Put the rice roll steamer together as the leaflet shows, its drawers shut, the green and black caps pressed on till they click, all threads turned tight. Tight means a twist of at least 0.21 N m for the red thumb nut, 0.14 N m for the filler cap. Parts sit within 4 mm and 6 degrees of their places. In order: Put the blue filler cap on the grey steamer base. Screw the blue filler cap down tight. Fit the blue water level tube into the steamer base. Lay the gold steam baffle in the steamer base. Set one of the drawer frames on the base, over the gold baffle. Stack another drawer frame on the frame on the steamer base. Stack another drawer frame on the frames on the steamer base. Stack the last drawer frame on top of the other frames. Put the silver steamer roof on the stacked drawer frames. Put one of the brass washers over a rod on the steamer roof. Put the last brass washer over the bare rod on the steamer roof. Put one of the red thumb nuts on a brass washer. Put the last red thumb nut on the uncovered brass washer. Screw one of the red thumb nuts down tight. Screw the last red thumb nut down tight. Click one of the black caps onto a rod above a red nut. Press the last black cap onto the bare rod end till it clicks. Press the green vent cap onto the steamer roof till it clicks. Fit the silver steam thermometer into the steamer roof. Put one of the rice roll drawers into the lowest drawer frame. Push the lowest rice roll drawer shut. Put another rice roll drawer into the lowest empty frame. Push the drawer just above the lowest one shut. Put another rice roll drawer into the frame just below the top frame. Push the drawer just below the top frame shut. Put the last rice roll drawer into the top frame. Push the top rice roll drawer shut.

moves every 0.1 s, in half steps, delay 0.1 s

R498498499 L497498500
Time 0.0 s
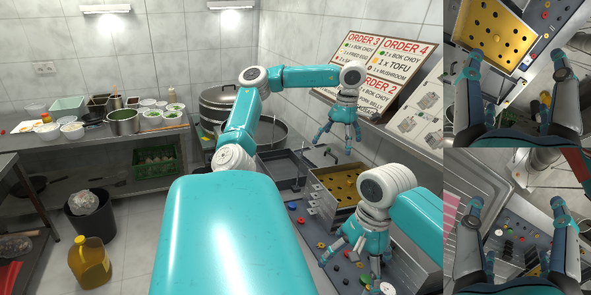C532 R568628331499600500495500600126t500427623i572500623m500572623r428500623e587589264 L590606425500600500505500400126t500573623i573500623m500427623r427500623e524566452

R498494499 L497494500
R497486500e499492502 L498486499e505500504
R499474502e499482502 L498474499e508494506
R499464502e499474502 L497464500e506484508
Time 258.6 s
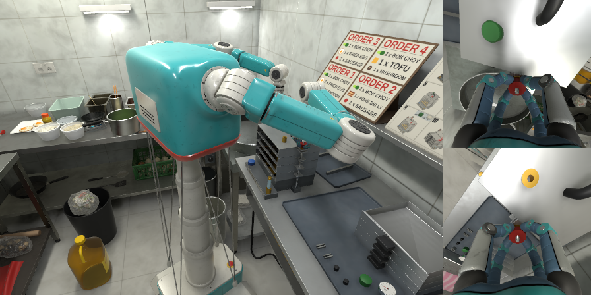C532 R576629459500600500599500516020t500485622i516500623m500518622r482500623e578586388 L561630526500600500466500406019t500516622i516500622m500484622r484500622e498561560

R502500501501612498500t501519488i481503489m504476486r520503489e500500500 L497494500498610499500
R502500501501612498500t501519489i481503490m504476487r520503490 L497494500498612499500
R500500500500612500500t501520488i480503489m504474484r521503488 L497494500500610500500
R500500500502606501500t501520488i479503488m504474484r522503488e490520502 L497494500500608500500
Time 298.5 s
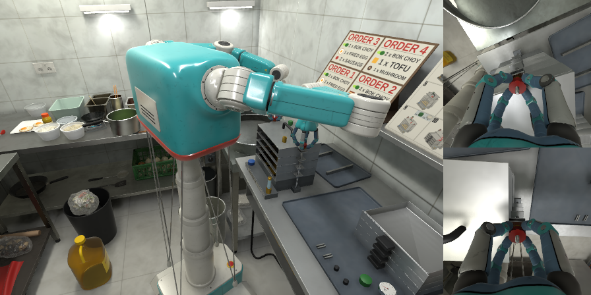C532 R577630460500600500446500416025t500481624i519500624m500520624r480500623e583567388 L561630526500600500583500556025t500520624i519500624m500482623r481500624e499560559

R497498500500564500500t500522488i472500482m500472482r527500483 L498496499500564500500t500498499i497500499m500501499r502500499
R498498499500564500500t500531478i461500466m500462468r538500468 L500498500500564500500t500485493i478500489m500518489r520500489
R498496499500564500500t500532476i459500463m500460465r538500466 L500498500500564500500t500473485i463500474m500533475r535500475
R498494499500564500500t500531476i460500464m500461466 L500496500498564499500t500467477i456500459m500541462r541500462
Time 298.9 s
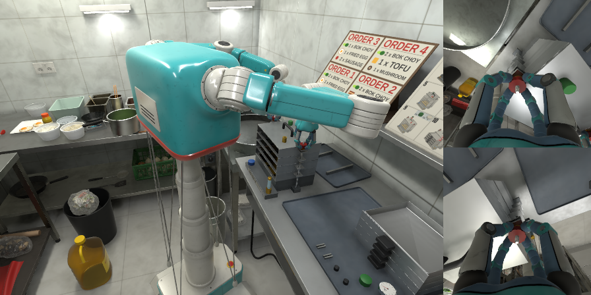C532 R577630459500600500413500451020t500483623i516500622m500516622r483500622e583568388 L561630526500600500599500510023t500520623i519500624m500484623r483500623e498560559

R498494499500566500500 L501496498498566499500t500469477m500540463r540500463
R498494499500566500500i461500465 L500494497500566497500t500471478i458500461
R498494499502562501500t500530477 L498494496501562498500i458500462
R498494499502548501500 L498494496500548500500
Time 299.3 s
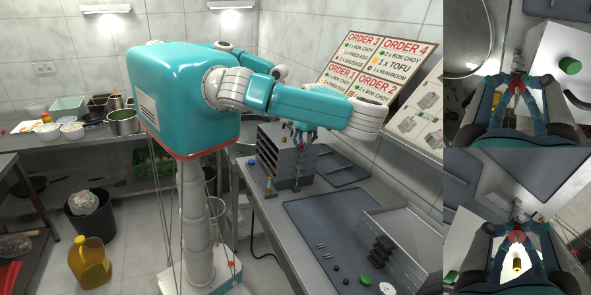C532 R577630459500600500400500496019t500484622i516500622m500516622r484500622e582570388 L561630526500600500593500463019t500517622i517500623m500485622r484500622e498560560

R498494499500532500500 L498494496500534500500
R498494499500526500500 L498494496498526499500
R498494499500524500500 L498494496498524499500
R498494499500524500500 L498494496498524499500
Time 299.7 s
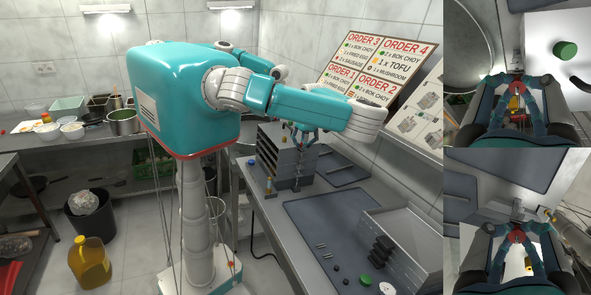C532 R577630459500600500403500524019t500484622i516500622m500516622r484500622e582571388 L561630526500600500580500440019t500517622i517500623m500485622r484500622e498560559

R498494499501524498500 L498494496500526500500
R498494499501524498500 L498494496500526500500
R498494499500524500500 L498494496498526499500
R498494499500524500500 L498494496498526499500
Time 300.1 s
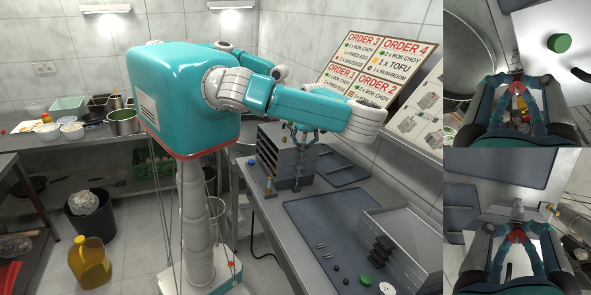C532 R577630459500600500408500539019t500484622i516500622m500516622r484500622e582572388 L561630526499600500569501428019t500517622i517500623m500485622r484500622e498560559

R498494499500524500500 L498494496501524498500
R498494499502524501500 L498494496501524498500t500472479i458499461r540499463
R497496497500496500500 L498496499500496500500i458499461r540499463
Lt500472480i458499462m500540464r540499464
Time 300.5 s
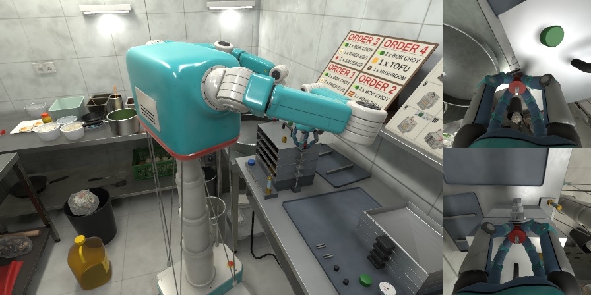C532 R577630459500600500415500553019t500484622i516500622m500516622r484500622e582572388 L561630526500600501557501418019t500517622i517500623m500484622r485500622e498560559

Rm500462467 Li458498462r540498464
Li458498461m500540463r540498463
Li458498461r540498463
R498496499500504500500 Li458498461r540498463
R498496499502518501500 Li458498461r540498463
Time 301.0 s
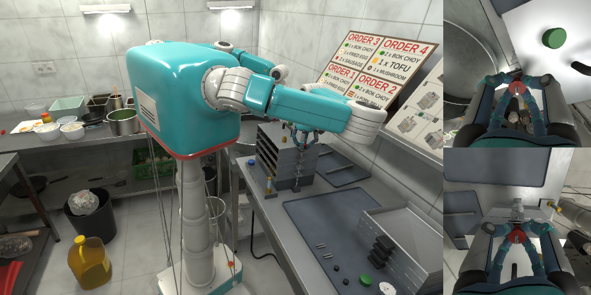C532 R577630459500600499412500548019t500484622i516500622m500516622r484500622e582572388 L561630526500600500562501422019t500517622i517500623m500484622r484500622e498560559

R498494499502534501500 Li458498461r540498463
R498494499500550500500 Li458498461r540498463
R498494499501558498500 Li458498461r540498463
R498494499501548498500 Li458498461r540498463
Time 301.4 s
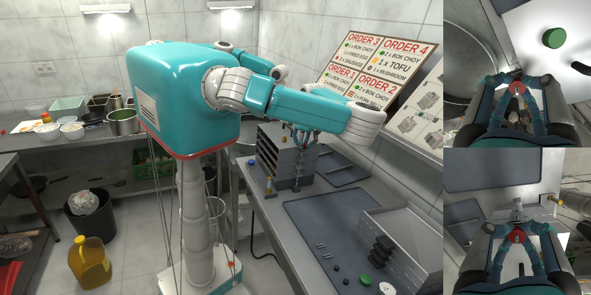C532 R577630459500600500425500566019t500484622i516500622m500516622r484500622e582573388 L561630526500600500562501422019t500517622i517500623m500484622r484500622e498560559

R498494499500534500500 Li458498461r540497463
R498494499500526500500 Li458497461r540497463
R498494499502524501500 Li458497461r540497463
R498494499502524501500 Li458497461r540497463
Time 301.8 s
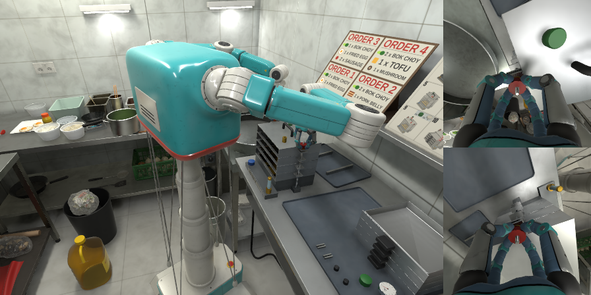C532 R577630459500600500445500583019t500484622i516500622m500516622r484500622e581574388 L561630526500600500562501422019t500517622i517500623m500484622r484500622e498560559

R498498499500500500500 L498496499500500500500i458497461r540497463
Li458497461r540497463
Rm501462468r538500466 Li458497461r540497463
Li458497461r540497463
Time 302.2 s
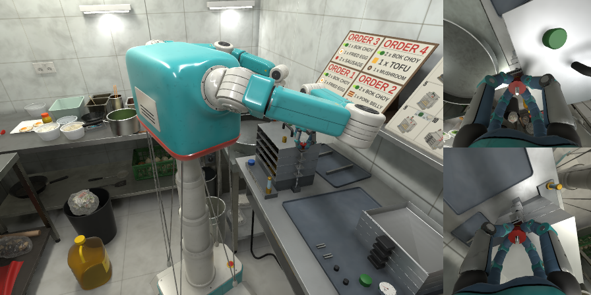C532 R577631459500600500447500585019t500484622i516500622m500516622r484500622e581574388 L561630526499600500563501422019t500517622i517500623m500484622r484500622e498560559

Lt500473480i458497461r540497463
Rt500529478i462500467m501463470r536500468 Lt500474482i459498463m500539465r539498465
R498496499t500515492i478500488m501479489r521500488 Lt500486493i476498486m500523487r522498487
Rt500499500i499500500m500499500r501500500 Lt500501500i499500500m500501500r501500500
Rt500498500i501500500m500501500r499500500 Lt500502500i501500500m500499500r499500500
Rt500498500i502500500m500502500r498500500 Lt500502500i502500500m500498500r498500500
Rt500497499i503500499m500503499r497500499 Lt500503499i503500499m500497499r497500499
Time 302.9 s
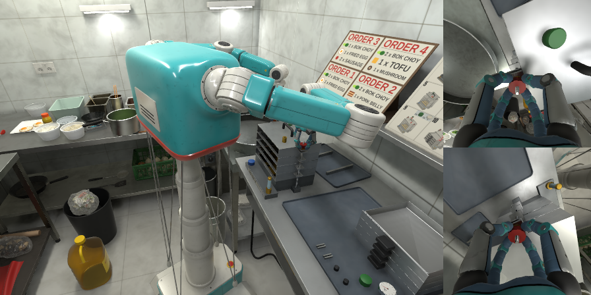C532 R577630459500600500447500585024t500481623i518500623m500518623r481500623e581574388 L561630526500600500563501422024t500520622i519500624m500482623r482500623e498560559

Rt500494500i507500500m500507500r494500500 Lt500507500i508500499m500492499r492500499
Rt500494500i507500500m500508500r493500500 Lm500491500r491500500
Rm500505501r495500501 Lt500504501i505500500m500493501r493500501
Lm500497501r497500501
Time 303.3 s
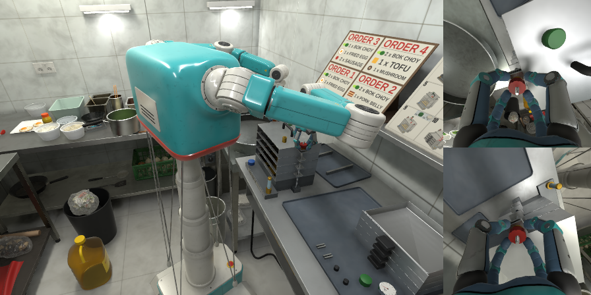C532 R577630459500600500447500585036t500476623i524500623m500525623r476500622e581574388 L561630526500600500562501422037t500526622i526500623m500475623r475500623e498560559

hold
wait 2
R498482499 L498482499
R498460499 L498460499
R497450497t500499500 L496450502
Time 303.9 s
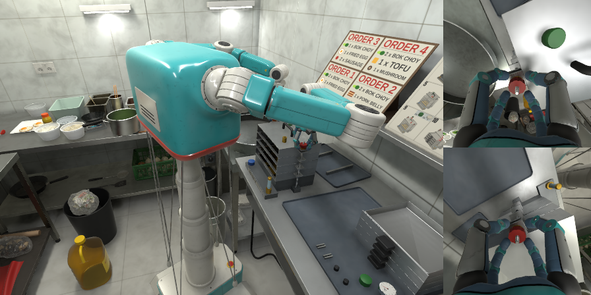C532 R577629459500600500448500585038t500475623i526500623m500526623r474500623e581574388 L561629526500600500562501422040t500526623i526500623m500473623r473500623e498560559

R497456495500502500500 L493456502
R498468480500506500500 L482464509
R498478462500510500500 L468468520500498500500
R498492443500518500500 L447474534500496500500
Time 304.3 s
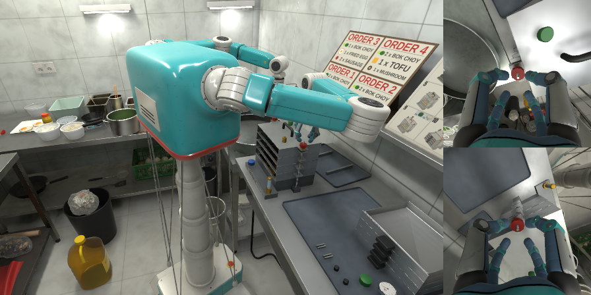C532 R577620458500600500449500586039t500474623i526500623m500526623r474500623e582569386 L559620527500600500562501422040t500526623i526500623m500473623r473500623e497554563

R497506426502524501500 L432478547500494500500
R500526411502530501500 L416482560500494500500
R504544396500536500500 L403484568500494500500
R505556392500540500500 L396486570500494500500
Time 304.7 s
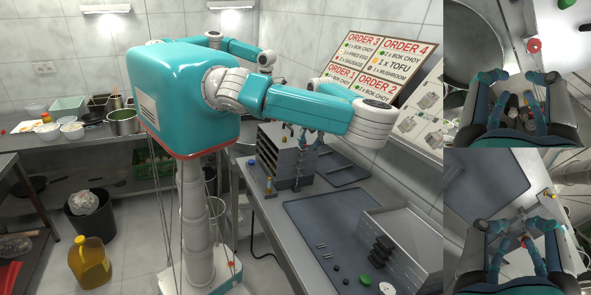C532 R577623442499600501465499594039t500474623i526500623m500526623r474500623e576564370 L545616537500600500565500424040t500526623i526500623m500473623r473500623e485550577

R507564390500540500500 L394486573500494500500
R507566390500540500500 L395486574500492500500
R507564393500540500500 L397486572500492503500
R507566390497540500500 L397488572500494503500
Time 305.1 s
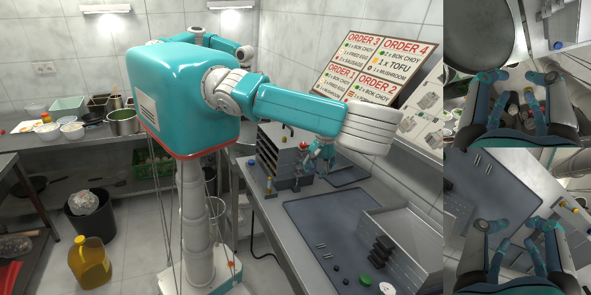C532 R579636419500600501495499600039t500474623i526500623m500526623r474500623e564557353 L523613553501600500569499428040t500526623i526500623m500473623r473500623e463546593

R507564390497540500500 L402488569500494500500e383476527
R508566391500540500500 L410488563500494500500
R507568393500540500500 L418488556500494500500
R505566395500538500500 L433492545
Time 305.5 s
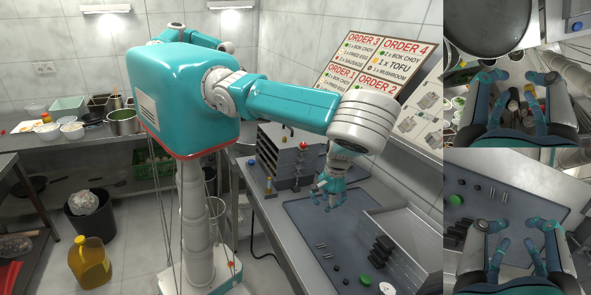C532 R581653392500600500529500596039t500474623i526500623m500526623r474500623e556551345 L499611570501600500573499431040t500526623i526500623m500473623r473500623e431541600

R506564397498538499500 L448494537500496503500
R506562406498534499500 L467494524
R505560423500528500500 L487496510
R504554446500520500500
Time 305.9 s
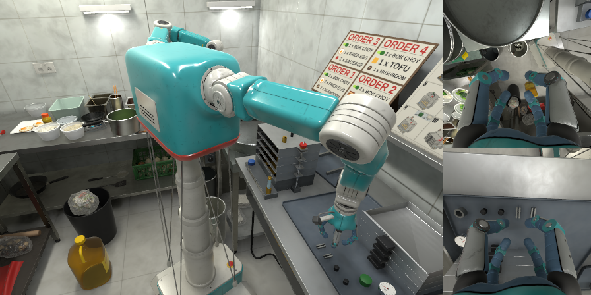C532 R583668371500600500554500584039t500474623i526500623m500526623r474500623e553556343 L489610577500600500574500433040t500526623i526500623m500473623r473500623e422539599

R502550467500512500500 L500498500
R500536484498506499500
R500514494
hold
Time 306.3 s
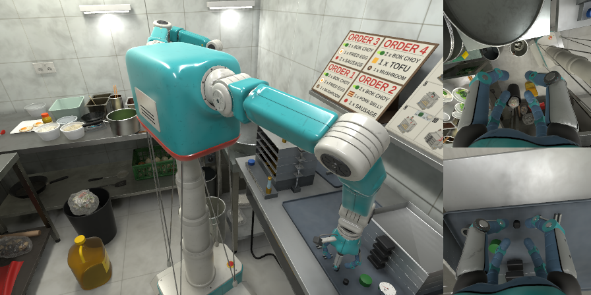C532 R583677365500600500561500580039t500474623i526500623m500526623r474500623e553562342 L489610577500600500574500433040t500526623i526500623m500473623r473500623e422539599

hold
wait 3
R502496501 L500498500
hold
R500498500 L500498500
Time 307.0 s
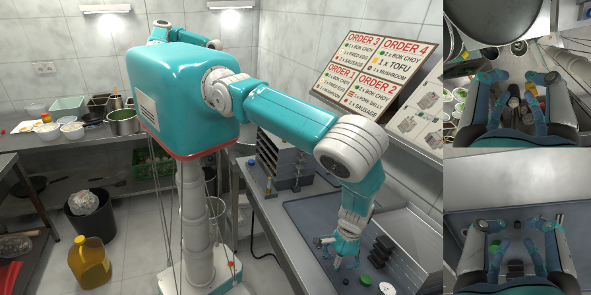C532 R584677365500600499560500580039t500474623i526500623m500526623r474500623e553562342 L489610577500600500574500433040t500526623i526500623m500473623r473500623e422539599

hold
hold
R500508500t500504500i495500500m500495500r504500500
R502518501e509516508
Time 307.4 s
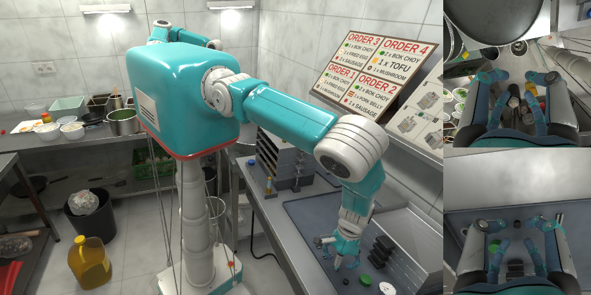C532 R584677365500600499561500580039t500474623i526500623m500526623r474500623e553562342 L489610577500600500574500433040t500526623i526500623m500473623r473500623e422539599

R502524501r504500500e505524507
R503524500i496500499m500495499r504500499e499528504
R498522499t500512495i482500492m500481491r518500492e497524503
R498516499t500503499i494500498m500494498r506500498e500518503
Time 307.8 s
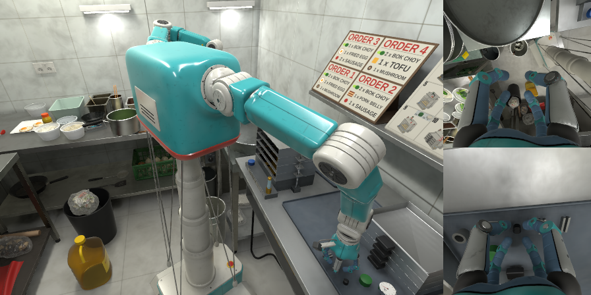C532 R584683365500600500561500579029t500478622i520500622m500520623r479500622e554567344 L489610577500600500574500433040t500526623i526500623m500473623r473500623e422539599

Rt500512495i483500492m500484492r516500492e503508503
R500500500t500495503i509500504m500511504r491500504
Ri511500505m500513505r489500505
Rt500493504i514500506m500516506r486500506
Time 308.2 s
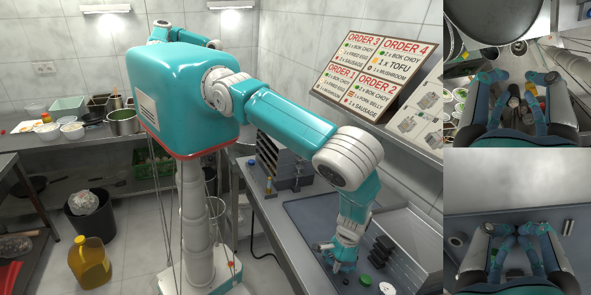C532 R584684365500600499561500580016t500484621i514500620m500513620r486500620e554569344 L489610577500600500574500433040t500526623i526500623m500473623r473500623e422539599

Rt500497501i506500502m500506502r494500502
Ri501500500m500501500r499500500
Rt500506500i492500499m500493499r507500499
Rt500505500i493500499
Rt500505500i493500500
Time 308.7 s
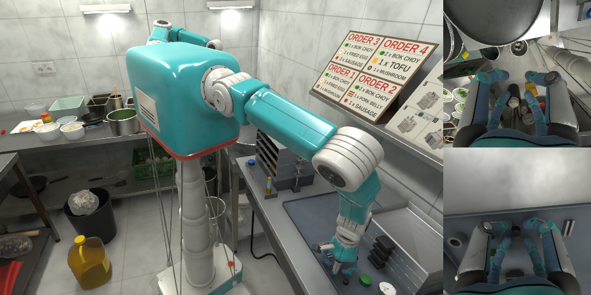C532 R584685365500600499561500580028t500480623i521500624m500522623r479500623e554569344 L489610577500600500574500433040t500526623i526500623m500473623r473500623e422539599

Rt500506500i494500500m500495500r505500500
Ri494500500m500495500r505500500
Rt500505500i494500499m500495500r505500500
Rt500506500i494500500m500495500r506500500
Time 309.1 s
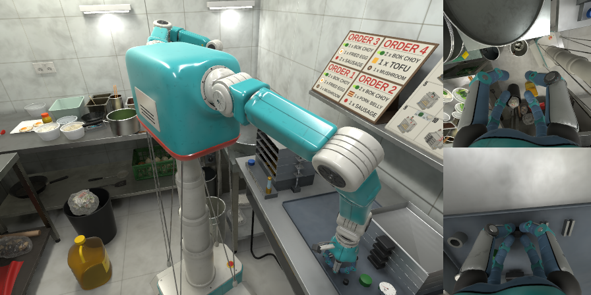C532 R584685365500600499561500580014t500488624i513500624m500515623r486500623e554569344 L489610577500600500574500433040t500526623i526500623m500473623r473500623e422539599

Rt500502499i496500499m500497499r503500499
Rt500505496i491500494m500491495r508500495
Rt500509494i485500491m500486492r513500492 L500498500
Rt500510494i485500490m500485491r515500491
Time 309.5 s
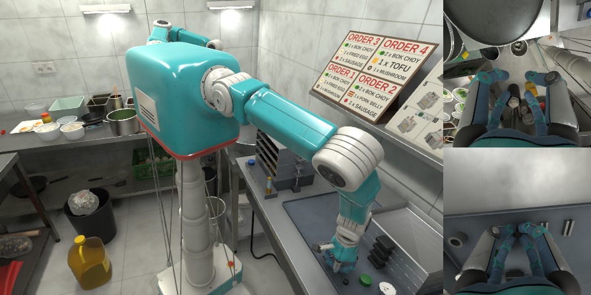C532 R584685365500600499561500580012t500489624i511500624m500514624r487500624e554569344 L489610577500600500574500433040t500526623i526500623m500473623r473500623e422539599

Ri486500492m500486492r514500492
Rr513500493
Rm500487493
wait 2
R499476502t500513493i480500488m500481489r519500489
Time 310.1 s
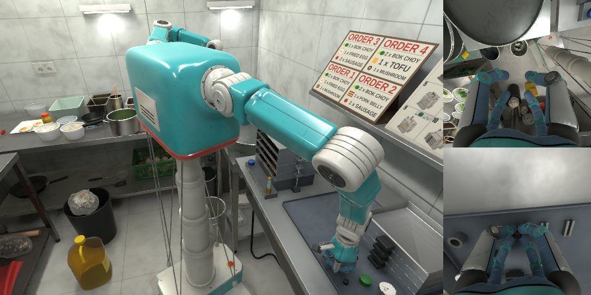C532 R584685365500600499561500580010t500490623i511500623m500513623r488500623e554569344 L489610577500600500574500433040t500526623i526500623m500473623r473500623e422539599

R497454503t500515491i478500486m500479487r521500487
R496444515500498500500
R492444535502494501500m500478486
R488442561502490501500
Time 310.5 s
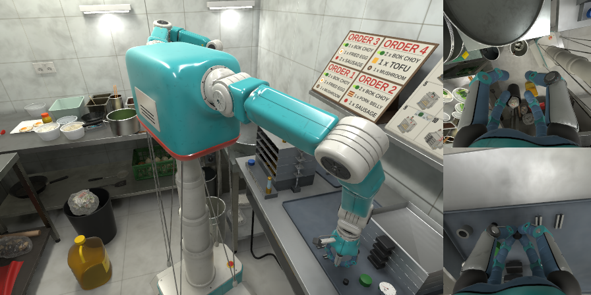C532 R584677367500600499560500580009t500490623i510500623m500512623r488500623e554562343 L489610577500600500574500433040t500526623i526500623m500473623r473500623e422539599

R482440580500486500500r521500486
R478436597500484500500
R477432604500482500500
R476432606500482500500
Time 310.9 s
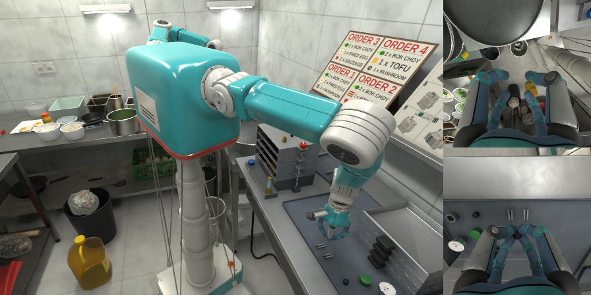C532 R580664383500600500552500586009t500490623i510500623m500512623r488500622e555556344 L489610577500600500574500433040t500526623i526500623m500473623r473500623e422539599

R476432606500482500500
R476432608503482500500
R476432608502482501500
R475432607500482500500
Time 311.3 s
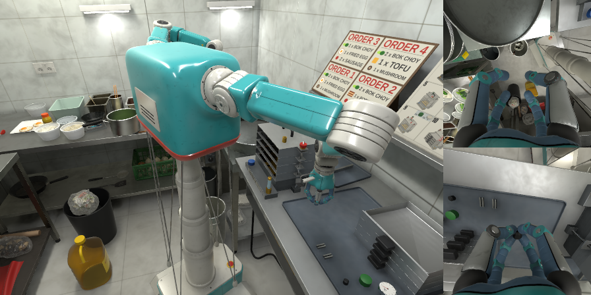C532 R575650407501600500539500592009t500490623i510500623m500512623r488500622e560557348 L489610577500600500574500433040t500526623i526500623m500473623r473500623e422539599

R475432607500482500500t500510494i484500491m500485491r514500492
R475434607500482500500
R478436610500482500500
R479438611500482500500m500485492r515500492e557536606
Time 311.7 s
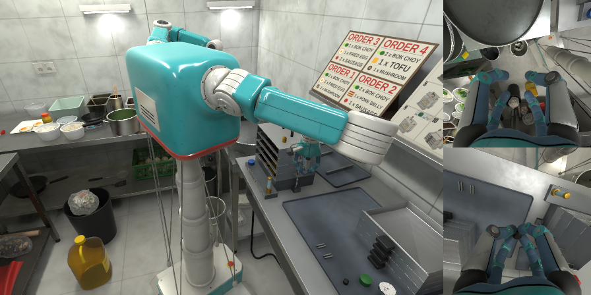C532 R569635430501600500526500597009t500490623i511500623m500512622r488500622e569567360 L489610577500600500574500433040t500526623i526500623m500473623r473500623e422539599

R481440612500482500500e554524619
R484446615500480500500
R486452616500480500500
R487458617500482500500
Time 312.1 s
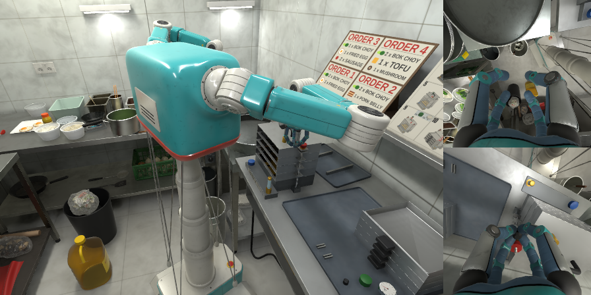C532 R565623455501600500512500599009t500490623i511500623m500513622r488500623e581573385 L489610577500600500574500433040t500526623i526500623m500473623r473500623e422539599

R487464623500482500500
R491472626501482498500
R492480624501480498500
R493488623501480498500t500511494i483500490m500483491r516500491
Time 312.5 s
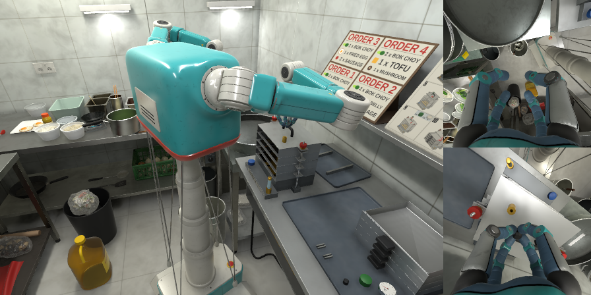C532 R563615482500600500498500600009t500490623i511500623m500513622r488500623e584573415 L489610577500600500574500433040t500526623i526500623m500473623r473500623e422539599

R495492624501482498500t500512493i481500488m500481489r518500489
R496494620501484498500t500514492i479500487m500479488r520500488
R498498611501484498500i478500486m500479487r521500487
R501504592501486498500t500514491
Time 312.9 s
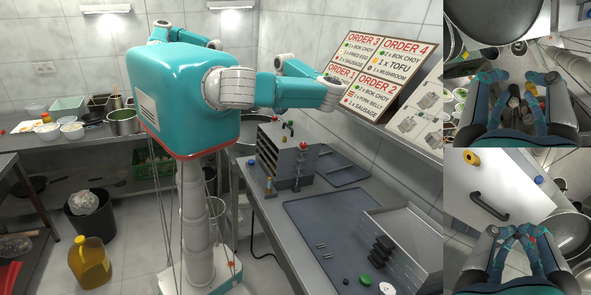C532 R562614509500600499484501599009t500490623i510500623m500512622r488500622e577570440 L489610577500600500574500433040t500526623i526500623m500473623r473500623e422539599

R500510571501490498500
R500516547503492500500
R499520526
R499514510501498498500
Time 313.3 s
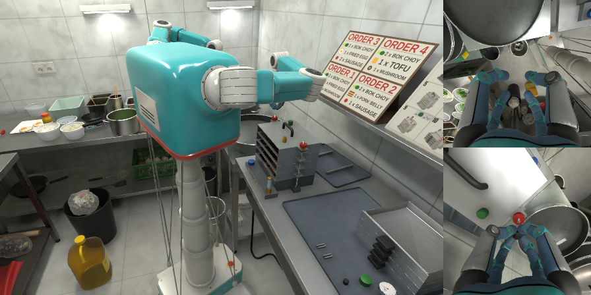C532 R562617527500600500475500597009t500490622i510500623m500512622r488500622e568569456 L489610577500600500574500433040t500526623i526500623m500473623r473500623e422539599

hold
hold
R498496499
hold
